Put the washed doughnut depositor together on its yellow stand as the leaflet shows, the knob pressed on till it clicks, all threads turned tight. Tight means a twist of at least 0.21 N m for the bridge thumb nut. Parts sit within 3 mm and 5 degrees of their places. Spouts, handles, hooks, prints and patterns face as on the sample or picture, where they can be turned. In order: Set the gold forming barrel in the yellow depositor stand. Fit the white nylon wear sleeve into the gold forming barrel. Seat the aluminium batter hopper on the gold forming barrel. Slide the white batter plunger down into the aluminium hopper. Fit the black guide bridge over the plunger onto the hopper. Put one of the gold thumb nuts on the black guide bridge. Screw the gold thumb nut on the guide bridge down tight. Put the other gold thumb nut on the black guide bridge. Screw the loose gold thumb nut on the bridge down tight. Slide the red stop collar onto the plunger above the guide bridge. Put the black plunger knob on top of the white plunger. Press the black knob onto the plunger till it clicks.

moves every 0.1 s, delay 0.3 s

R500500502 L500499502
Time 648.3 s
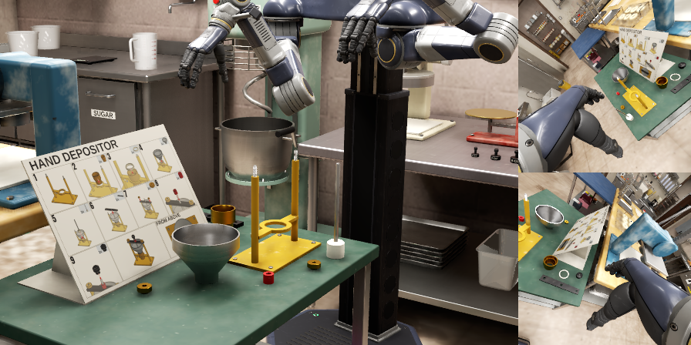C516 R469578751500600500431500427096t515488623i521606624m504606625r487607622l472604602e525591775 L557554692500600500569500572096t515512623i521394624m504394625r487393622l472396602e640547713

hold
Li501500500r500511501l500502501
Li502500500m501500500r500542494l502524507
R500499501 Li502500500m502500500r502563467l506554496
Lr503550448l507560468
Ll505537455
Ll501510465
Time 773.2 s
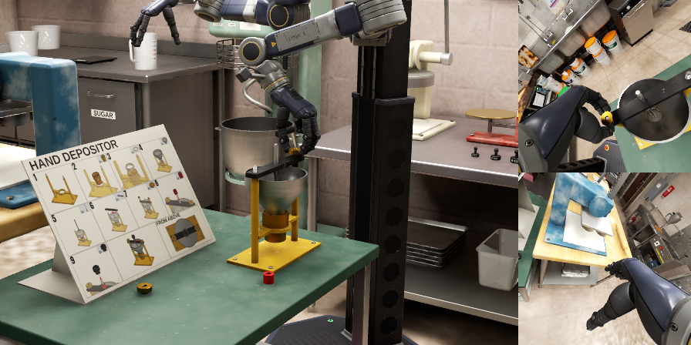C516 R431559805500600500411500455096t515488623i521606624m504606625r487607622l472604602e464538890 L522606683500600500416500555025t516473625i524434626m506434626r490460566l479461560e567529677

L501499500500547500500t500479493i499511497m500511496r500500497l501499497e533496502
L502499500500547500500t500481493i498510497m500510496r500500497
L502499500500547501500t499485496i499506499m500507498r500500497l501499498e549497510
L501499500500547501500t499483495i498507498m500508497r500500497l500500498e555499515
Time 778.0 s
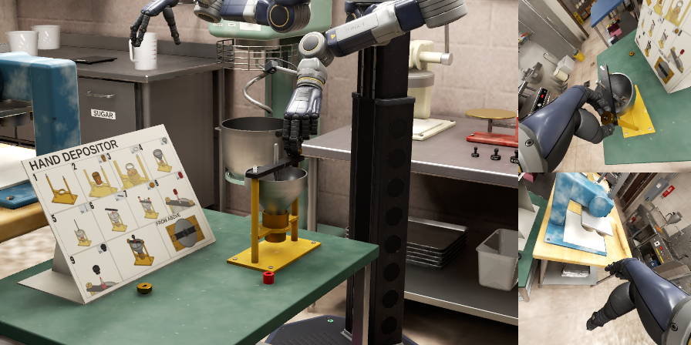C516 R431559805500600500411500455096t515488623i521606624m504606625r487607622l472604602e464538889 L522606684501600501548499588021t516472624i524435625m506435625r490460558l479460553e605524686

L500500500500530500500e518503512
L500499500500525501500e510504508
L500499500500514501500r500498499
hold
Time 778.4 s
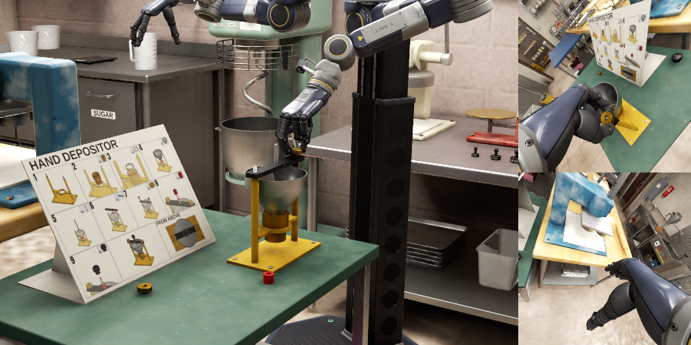C516 R431559805500600500411500455096t515488623i521606624m504606625r487607622l472604602e464538889 L522606684501600501586499551021t515472624i524436625m506435625r490459557l478458551e617524694

L500499500500501500500
hold
hold
L500499500499499500500t501485496i499506498m500506498
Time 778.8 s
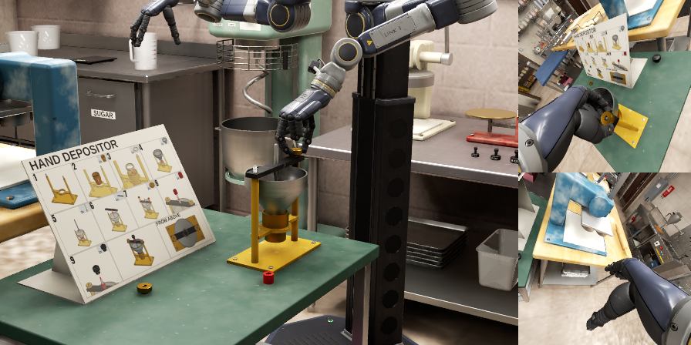C516 R431559805500600500411500455096t515488623i521606624m504606625r487607622l472604602e464538889 L522606684500600501592500540021t515472624i524436625m506435625r490457556l478458551e619524695

L500499500499497500500t500496500i500501500m500501500
L500499500500493500500t500501500i500499500m500499500
L500500501500487499500t500502500i500497500m500498500
L501501501500476499500t500502500i500496500m500496500
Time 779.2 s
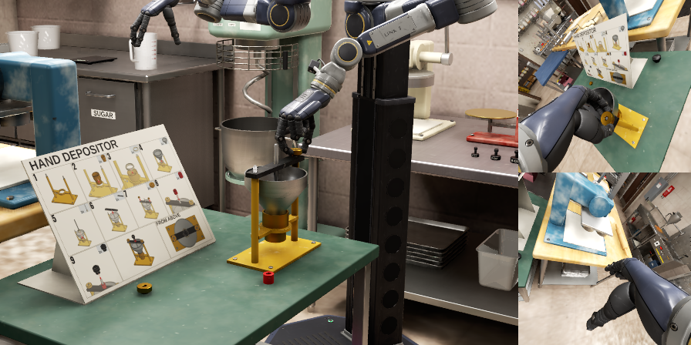C516 R431559805500600500411500455096t515488623i521606624m504606625r487607622l472604602e464538889 L522606683500600500591500541022t515472624i524436625m506435625r490457556l478458551e619524695

L501500501500465500500t500503500i500496500m500496500
L501499500500457500500e474533477
Re501497501 L501499500499452500500t501502500i500498500r500502504l501502502
L500499501499450500500r500501503l501503503
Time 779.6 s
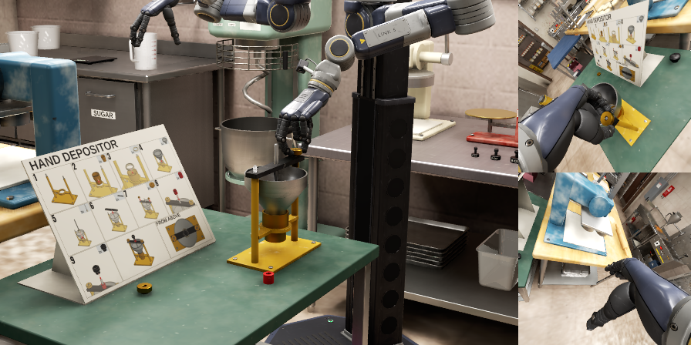C516 R431559805500600500411500455096t515488623i521606624m504606625r487607622l472604602e464538889 L522606684500600501572499570030t514476625i524432625m506431625r490457556l478458551e617534692

L500499501499449499500r500502507l500501504e437522471
L501501501500449499500m500499500r500500504l500501503e436509478
Re500500500 L501500502500449499500r500500504e437485484
L501499502500449498500r500500502l500500502e443468490
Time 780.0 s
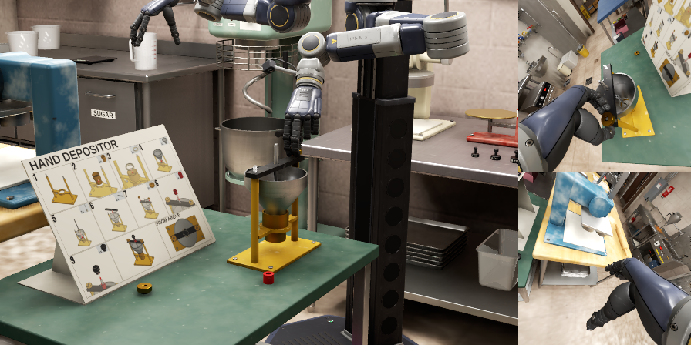C516 R431559805500600500411500455096t515488623i521606624m504606625r487607622l472604602e464537890 L522606683498600501516499599033t515477625i524430625m506430625r490458559l479461554e603543682

L501499501500449498500r500500502l500500502e450462497
L501499501500454499500t500496499i499501500m500501500r500501502l500500503e462465502
L501498501500464500500t501489498i499505499m500504499r500501500l501500501e475476504
L501498500500477500500t500495500i500505500m500505500r500501501l501500502
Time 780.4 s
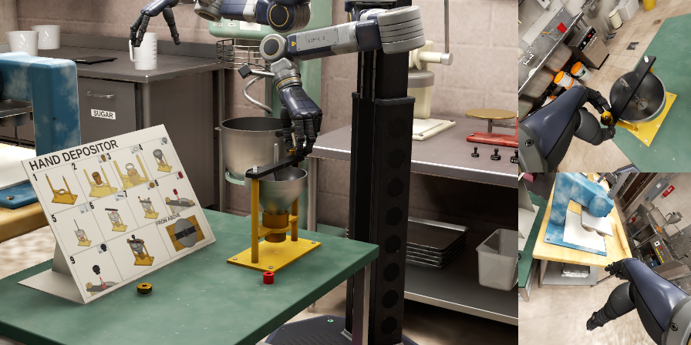C516 R431559805500600500411500455096t515488623i521606624m504606625r487607622l472604602e464537890 L522606683499600500436500577033t515478625i524430625m506429625r490459564l478461557e573535676

L501499500t500501500i500504500r500500501
L501500500501502500500t500503500i500498500m500504500
L501500500501510500500t501495499i500501499m500501499
L501500501500521500500t501486497i499506498m500504498r500500498l500500498
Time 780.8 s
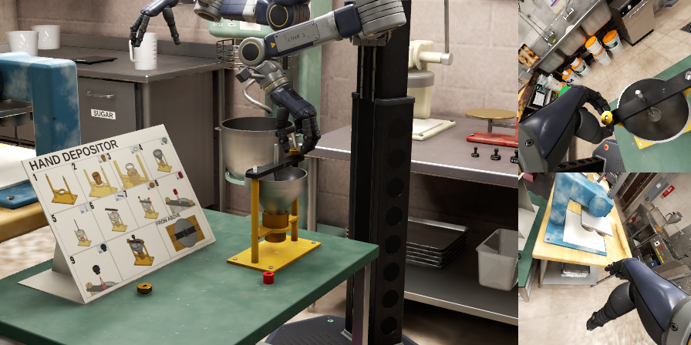C516 R431559805500600500411500455096t515488623i521606624m504606625r487607622l472604602e464537890 L522606683500600499412500548025t514473624i524434625m506433625r490460566l479461559e566529677

L501499501500534500500t502483496i499508498m500505498r500500497e514497500
L501499500500543500500t501488497i499506499r500500497l501500497
L501499500500547501500t501487496i499508498m500506498r500500497l501499497e530496503
L501499500500547501500r500500497
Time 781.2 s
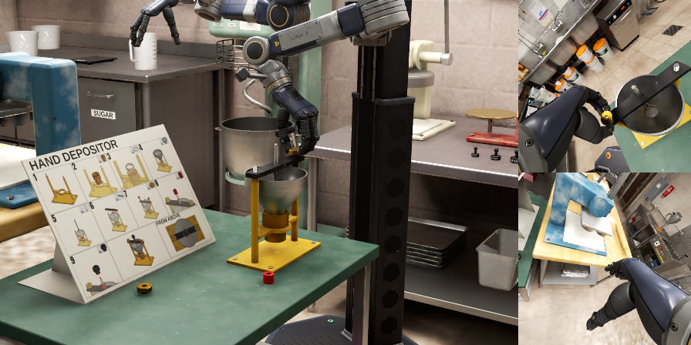C516 R431559805500600500411500455096t515488623i521606624m504606625r487607622l472604602e464537890 L522606684500600500426500567022t515471624i523434625m506435624r490460565l479461559e568528677

L501499499500547501500t501486496m500506498r500500497l500500498e546494509
L500499500499547500500r500500497l500500498e553497512
L500499500499546500500t501484496i499508498l500500498e556501518
L500499500500545500500t500485496r500499497l500499498
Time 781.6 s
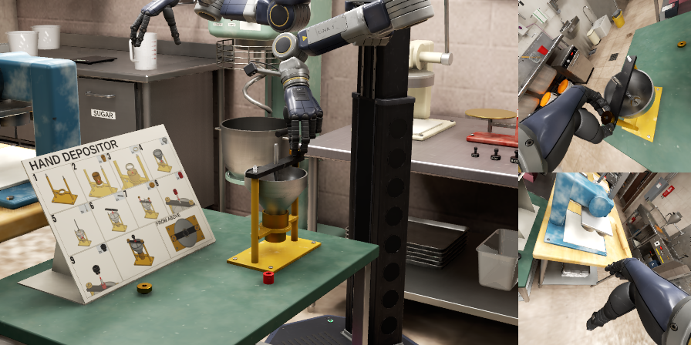C516 R431559805500600500411500455096t515488623i521606624m504606625r487607622l472604602e464537890 L522606684500600501486499599022t515471624i523434625m506435624r490460561l479460555e581526678

L500499500500543501500l500499498e547493526
L500499501500540501500t501482495i499509498m500506498e539497525
L500499501500535501500t501480494i499510498m500507498r499499499l500499499e529503520
L500499501500531501500t501479493i499511497m500508497l500499499e521504515
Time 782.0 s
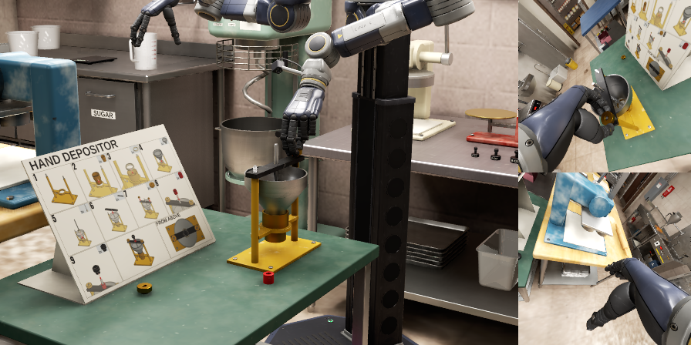C516 R431559805500600500411500455096t515488623i521606624m504606625r487607622l472604602e464537890 L522606683501600501558499581022t515472624i523435625m506436624r491459557l479459552e609524688

L500499501500528501500r499499499e514505510
L500499501500518501500t502479493r500498499
L499499501500507500500
hold
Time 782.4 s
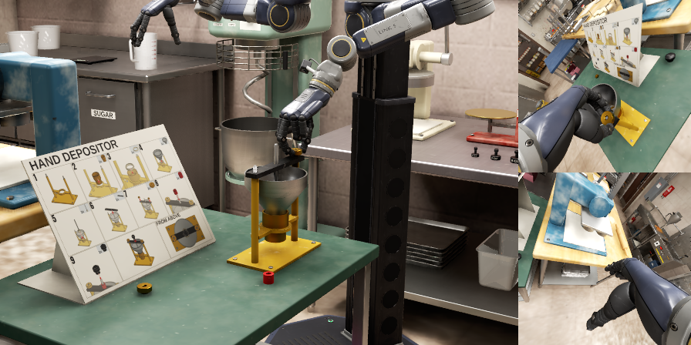C516 R431559805500600500411500455096t515488623i521606624m504606625r487607622l472604602e464537890 L523606683500600501587499550021t514471624i524435625m506435625r490458557l478458551e617524694

L500499501
hold
Lt502483495i499508498m500507498
L500499501500499500500t501493498i499503499m500503499
L500499501500498500500t500501500i500499500m500499500
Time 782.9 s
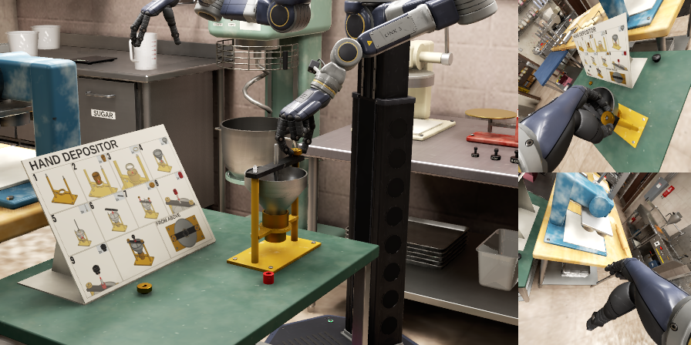C516 R431559805500600500411500455096t515488623i521606624m504606625r487607622l472604602e464537890 L522606683500600501592499540021t514471624i524435625m506436624r490457556l478458551e619524695

L500500501499494500500t500502500i500498500m500498500
L500500501500488500500t500502500i500497500m500497500e503518497
L501500502500475499500t500503500i500496500m500496500e498534491
L501500501500463499500
L500499500499455500500r500501501l500500501
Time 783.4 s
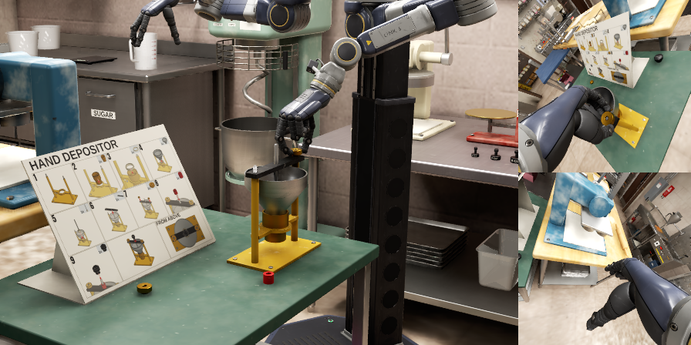C516 R431559805500600500411500455096t515488623i521606624m504606625r487607622l472604602e464538890 L522606683500600500589500546026t514474624i524433625m506434625r490457556l478458551e620528695

L500499500499451500500t501501500m500499500r500502504l500502504e453529469
L500499500499449500500r500501503l500501503e441523468
L501500500499448499500m500499500r500501506l501502505e435519472
L501500501500448499500l500500503e433499478
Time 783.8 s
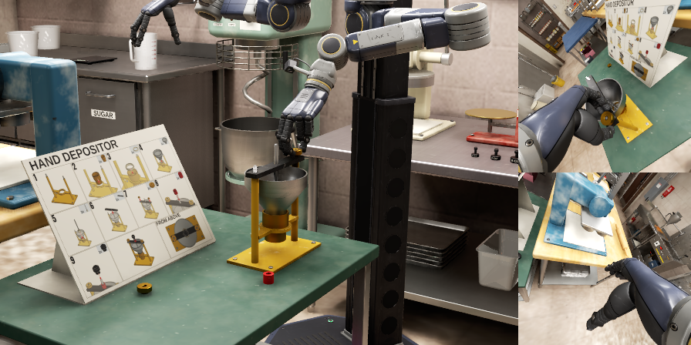C516 R431559805500600500411500455096t515488623i521606624m504606625r487607622l472604602e464537890 L522606684500600501558499581031t514477624i524430625m506431625r490457556l478458551e614541689

Re500499500 L501499502500449499500i500499500l500500503e437475484
L502499501500449498500r500500502l500500502e444464491
L502499501500449498500t500499500i499500500r500501503l501501503e451462498
L501498501499455499500t500497500l501501502e463464502
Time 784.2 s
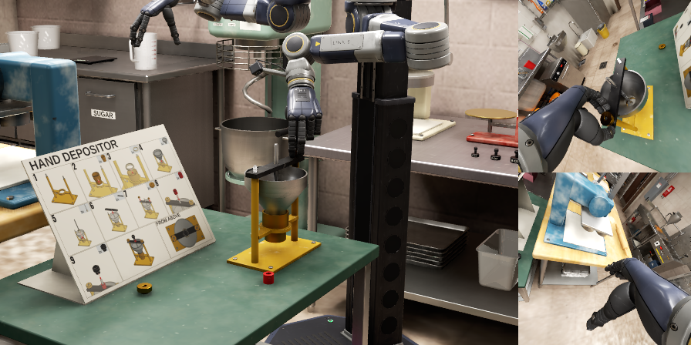C516 R431559805500600500411500455096t515488623i521606624m504606625r487607622l472604602e464537890 L522607683499600501485499599032t515477624i524430625m506430625r490459562l478460557e589547678

L500498501500465500500t501490498i499505499m500504499r500500499l501500499e475473504
L501498500500478500500t500496500i500501500m500501500r500500501l501500500
L501499500500491500500t501490498i500505499m500505499r500500498l500500498e497507499
Lt502483495i500508498m500508498r500500497l500500497e503518497
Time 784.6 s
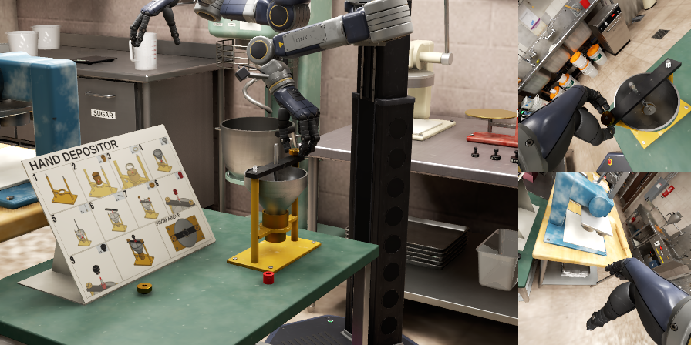C516 R431559805500600500411500455096t515488623i521606624m504606625r487607622l472604602e464537890 L522607684499600500423500564032t515476624i523429625m506429625r490460566l479461560e569532676

Lt502481494i499509498m500508497e502516498
L502499500500502500500t502481494i499510498m500509498r500500497l501499497
L502499500500504500500t502481494i499510498r500500497e499493501
L501499500500508500500t502480494l501499498e498485502
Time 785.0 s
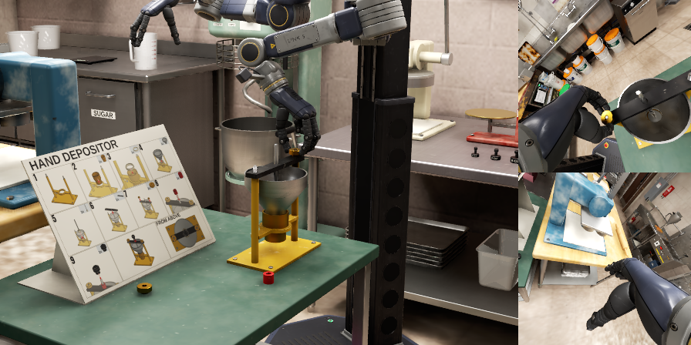C516 R431559805500600500411500455096t515488623i521606624m504606625r487607622l472604602e464537890 L522606684499600500412500548023t515470624i524432625m506433624r490460564l479461557e567532676

L501499500500517500500t502480493r500499497l500500498
L501500499500532500500t502485495i499507498m500505498l500500498
L501500499500543500500t501487496r500499498l500500498e520494501
L501500499500546501500t502485496r499499498l500499498
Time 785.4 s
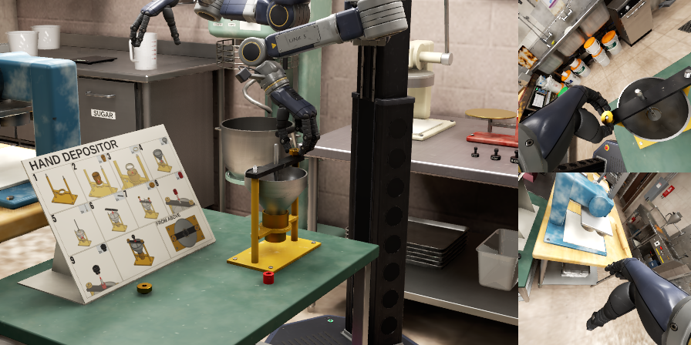C516 R431559805500600500411500455096t515488623i521606624m504606625r487607622l472604602e464537890 L522606684500600500415500553021t515470624i524433625m506435625r490460560l479460554e567531676

L501500499500546501500t502485496e537496504
L501499500500547500500r499499499e545501507
L500500500500547500500t502482494i499507498m499506498r500498499l500499500
L500500500500547501500t502485496i499506499m500504499e553488519
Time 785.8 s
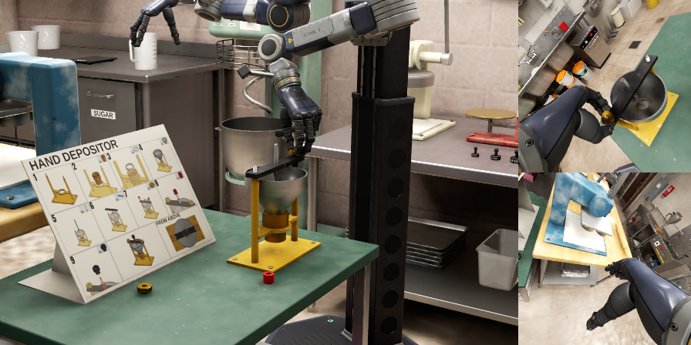C516 R431559805500600500411500455096t515488623i521606624m504606625r487607622l472604602e464537890 L522606684500600501457499590022t515471624i524434625m506435625r490459557l479460552e576527677

L500499500500546501500t502484495m500504498e555495524
L500499500500543501500t502482495i499508498m500506498
L500500500500540501500t502484495i499508498m500505498e540500525
L500500501500535500500t502486496i499507498m500504498e528500519
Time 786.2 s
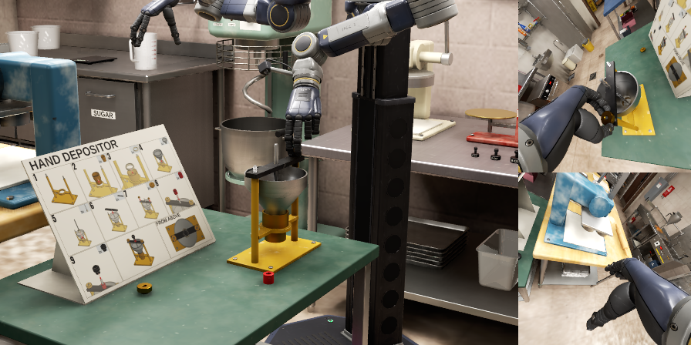C516 R431559805500600500411500455096t515488623i521606624m504606625r487607622l472604602e464537890 L522606684500600501526499597022t515471624i524434625m506435624r490457556l478458551e597525682

L499499501500531500500t502484495i499508498m500505498e520502514
L499500501500529501500t502483495m500506498e515503511
L499499501500521501500e509503506
L499499501500510501500t502480494i498509498m500507498
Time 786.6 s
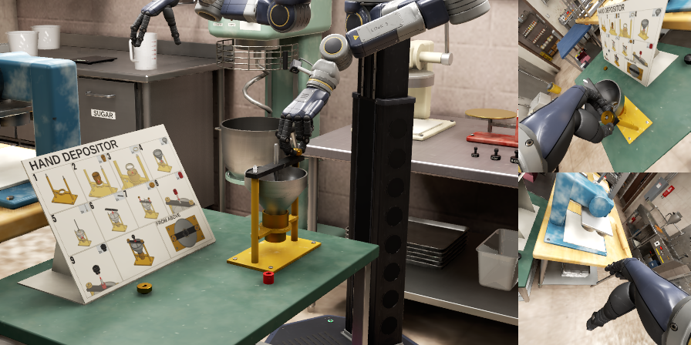C516 R431559805500600500411500455096t515488623i521606624m504606625r487607622l472604602e464537890 L523606683501600501576499566022t515470624i524433625m506435624r490457556l478458551e615524692

Lt502479493i498510497
hold
Lt502479493i499509497
Lt501490497i500504499m500503499
